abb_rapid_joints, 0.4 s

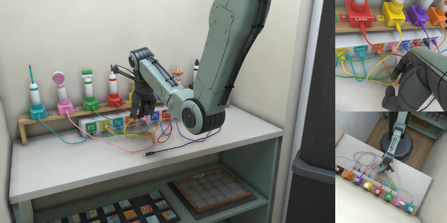R joints 22 14 101 -11 -98 56, 567 -207 98, 7 34 -94, 21 -92 -32, 7, tips 22 38 129, 24 75 130, 8 52 89, -13 49 79. Torso joints 794. Base. Camera -127 633 533, 51 -79 -35, -84 -54 -2
MoveAbsJ [22.4,13.9,100.7,-11.2,-98.1,55.7], vmax, fine, tool0;
g_MoveTo 7.0;
Set_thumb [22.2,37.6,128.5];
Set_index [23.8,75.5,130.4];
Set_middle [8.2,52.0,89.1];
Set_ring [-13.4,48.6,79.5];
Set_torso [793.7];
Set_base [0.0,0.0,0.0];

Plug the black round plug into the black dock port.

MoveAbsJ [29.2,1.5,109.8,1.5,-85.9,28.6], vmax, fine, tool0;
g_MoveTo 7.4;
Set_thumb [22.3,37.7,128.5];
Set_index [23.8,75.3,130.4];
Set_middle [8.2,52.0,89.2];
Set_ring [-13.4,48.0,79.4];
